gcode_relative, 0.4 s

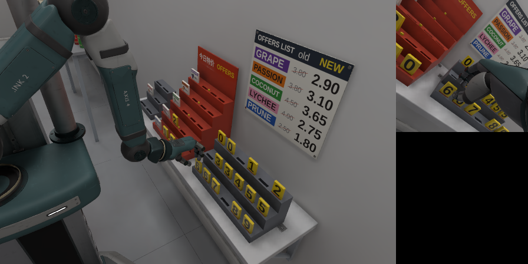R 47 505 100, 0 42 -91, 1 91 42, 21, tips 15 29 124, 24 65 125, 6 64 125. Base. Camera 594 175 688, -68 43 -60, 52 85 2

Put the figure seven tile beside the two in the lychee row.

G91 G1 X0.0 Y0.0 Z0.0 A0.0 B0.0 C0.0 S20.9
M100 (base) 86.8 0.0 0.0
